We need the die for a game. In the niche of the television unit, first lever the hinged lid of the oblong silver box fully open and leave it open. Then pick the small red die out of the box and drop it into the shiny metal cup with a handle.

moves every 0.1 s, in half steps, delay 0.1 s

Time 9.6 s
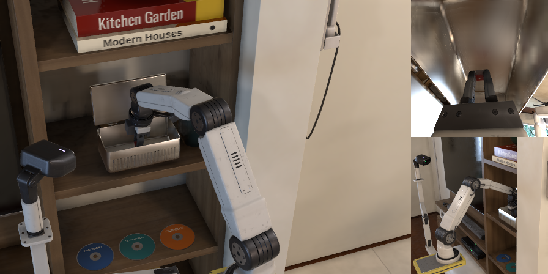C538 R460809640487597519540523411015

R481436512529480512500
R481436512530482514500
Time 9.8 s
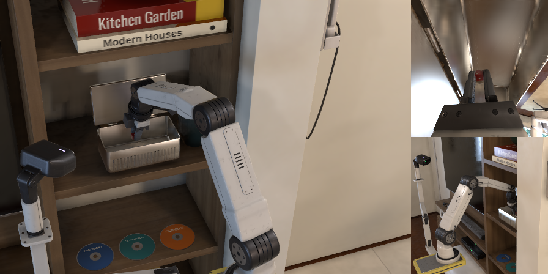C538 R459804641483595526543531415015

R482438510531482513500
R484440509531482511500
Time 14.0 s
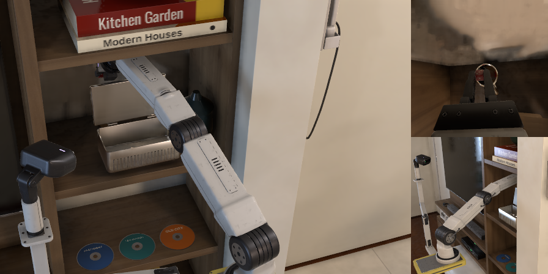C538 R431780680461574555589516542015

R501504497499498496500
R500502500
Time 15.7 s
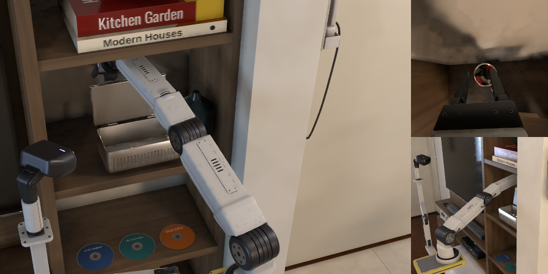C538 R431778680460572557590518540038

R497462511511518528500
R499462509510518532500
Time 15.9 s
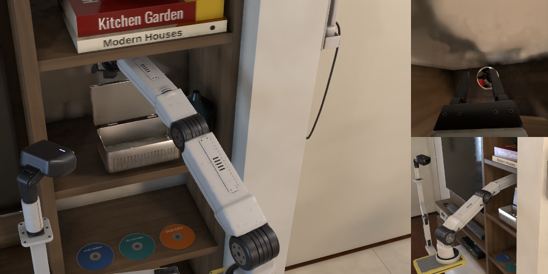C538 R430775682457566562590525535038

R499462504510516532500
R502462499508514533500
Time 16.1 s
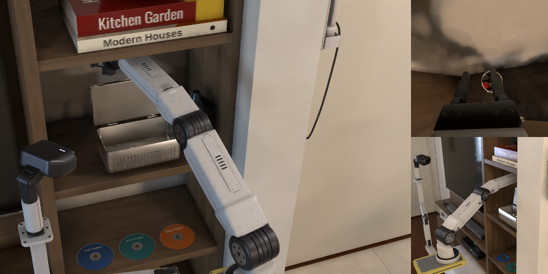C538 R430772682455560566589532532038

R503462495509514535500
R507464489507514536500
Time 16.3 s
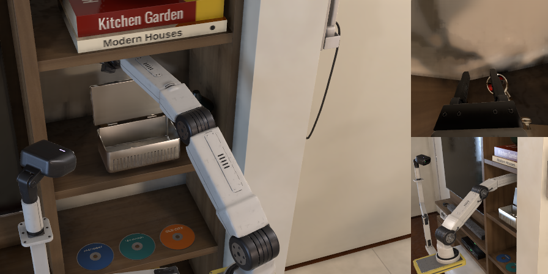C538 R430767682451550571585545527038

R510464480507512536500
R516464470505510534500
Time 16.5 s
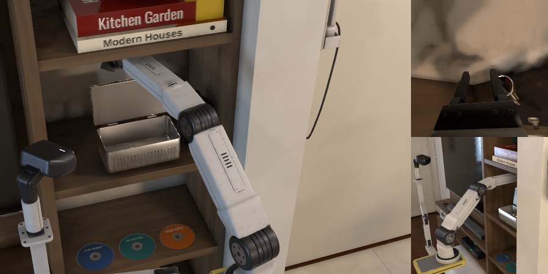C538 R431764682449544574582552525038

R522472451501508531500
R531480433498506526500
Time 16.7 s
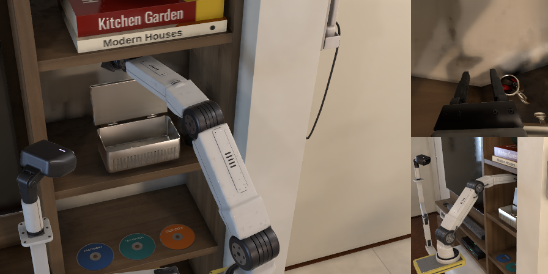C538 R433760679447536577575562523038

R537490419495504518500
R542500409490502509500
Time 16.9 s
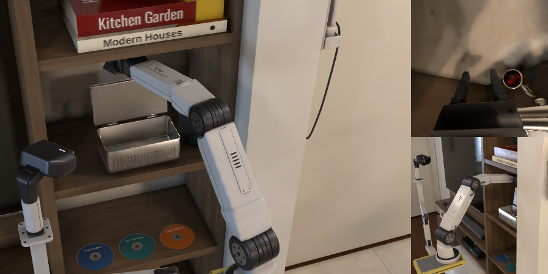C538 R436758672445531578569569521038

R547508403487500504500
R548512401484500501500
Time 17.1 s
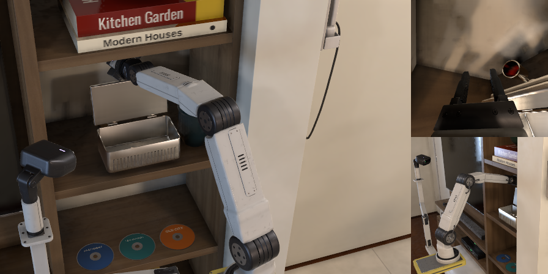C538 R442757660445531577566573518038

R546516401482500497500
R546518401482498495500
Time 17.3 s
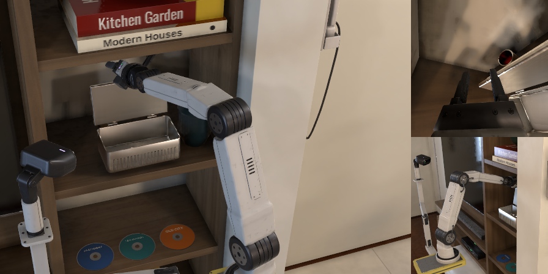C538 R447759649445535575565574513038

R545516404481498493500
R544516406481498492500
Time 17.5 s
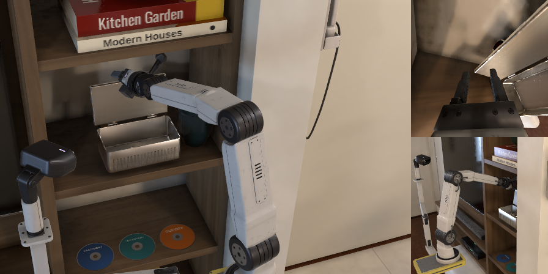C538 R452760639445541573566574509038

R536514421485498492500
R524510444489498493500
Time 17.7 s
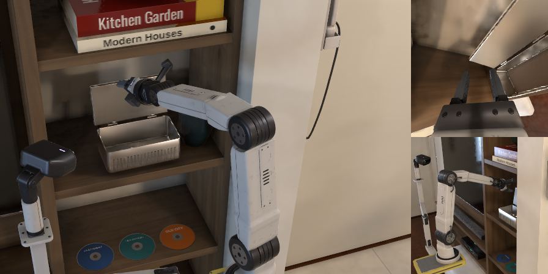C538 R455761632445545570568573506038

R513506469
R505502488497500499500
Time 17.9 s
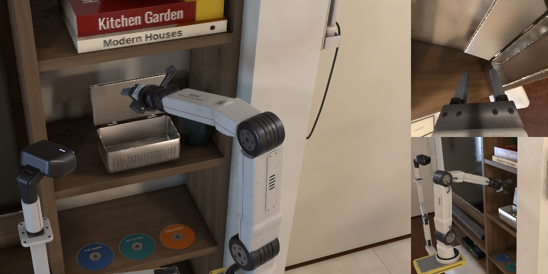C538 R458763625446549568569572503038

R501502497
hold
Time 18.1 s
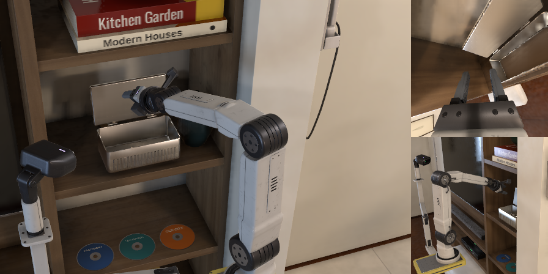C538 R459763624446550568570571503038

hold
hold
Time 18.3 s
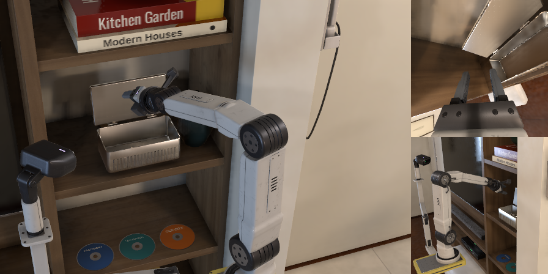C538 R459763624446550568570571503038

hold
hold
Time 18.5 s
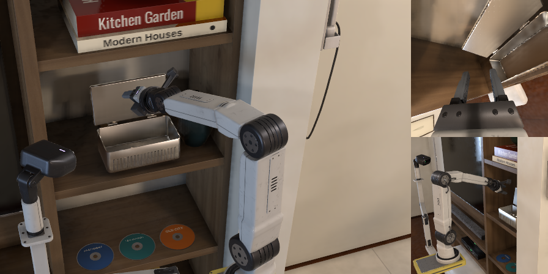C538 R459763624446550568570571503038

hold
hold
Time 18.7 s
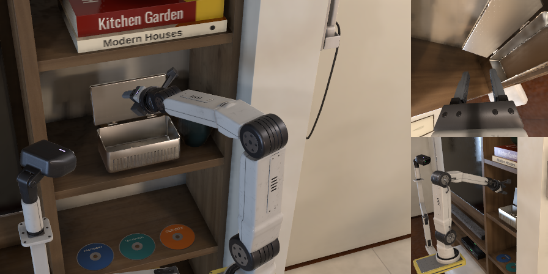C538 R459763624446550568570571503038

hold
hold
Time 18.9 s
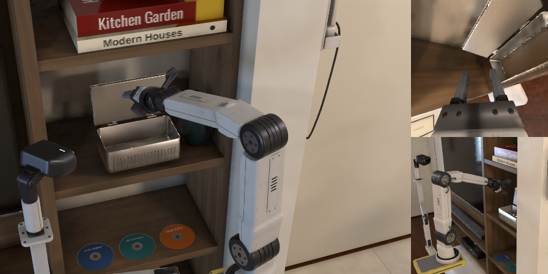C538 R459763624446550568570571503038

done
